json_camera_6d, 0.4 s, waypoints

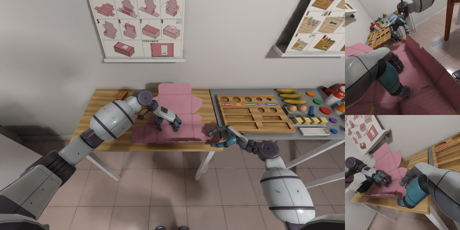R 215 129 751, -91 29 29, -6 -79 61, 41, tips 21 27 153, 30 88 154, 6 88 155. L -27 80 821, 2 69 72, -100 1 2, 70, tips 21 -13 153, 30 -103 155, 6 -103 154. Base. Head 0 52. Camera 719, 0 -62 -79
{"right": {"position": [0.215, 0.129, 0.751], "rotation": [-0.407, -0.540, -0.736, -0.059, -0.789, 0.612], "gripper": 0.041, "thumb": [0.021, 0.027, 0.153], "index": [0.030, 0.088, 0.154], "middle": [0.006, 0.088, 0.155]}, "left": {"position": [-0.027, 0.080, 0.821], "rotation": [-0.001, 0.724, -0.690, -1.000, 0.015, 0.017], "gripper": 0.070, "thumb": [0.021, -0.013, 0.153], "index": [0.030, -0.103, 0.155], "middle": [0.006, -0.103, 0.154]}, "base": [0.000, 0.000, 0.000], "head": [0.000, 0.907]}

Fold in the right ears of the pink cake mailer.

{"right": {"position": [0.199, 0.130, 0.756], "rotation": [-0.408, -0.542, -0.735, -0.059, -0.788, 0.613], "gripper": 0.041, "thumb": [0.021, 0.027, 0.153], "index": [0.030, 0.089, 0.155], "middle": [0.006, 0.088, 0.155]}, "left": {"position": [-0.028, 0.091, 0.832], "rotation": [-0.010, 0.712, -0.702, -1.000, 0.010, 0.025], "gripper": 0.072, "thumb": [0.018, -0.013, 0.153], "index": [0.030, -0.103, 0.155], "middle": [0.006, -0.108, 0.156]}, "base": [0.000, 0.000, 0.000], "head": [-0.002, 0.908]}
